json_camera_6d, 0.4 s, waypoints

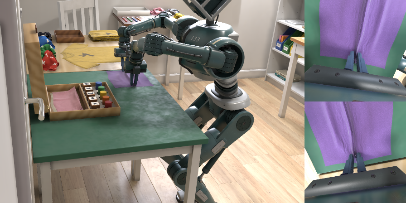R -156 -183 2224, -1 97 25, -95 7 -29, 11. L -98 -97 2042, -12 82 56, 96 -6 29, 10. Base. Camera 1525, 6 -91 -41
{"right": {"position": [-0.156, -0.183, 2.224], "rotation": [0.301, 0.241, -0.923, -0.954, 0.066, -0.293], "gripper": 0.011}, "left": {"position": [-0.098, -0.097, 2.042], "rotation": [-0.269, -0.568, 0.778, 0.956, -0.059, 0.288], "gripper": 0.010}, "base": [0.000, 0.000, 0.000]}

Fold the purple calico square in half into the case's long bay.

{"right": {"position": [-0.157, -0.180, 2.226], "rotation": [0.293, 0.243, -0.925, -0.956, 0.062, -0.286], "gripper": 0.005}, "left": {"position": [-0.099, -0.095, 2.043], "rotation": [-0.270, -0.562, 0.782, 0.956, -0.059, 0.288], "gripper": 0.002}, "base": [0.000, 0.000, 0.000]}
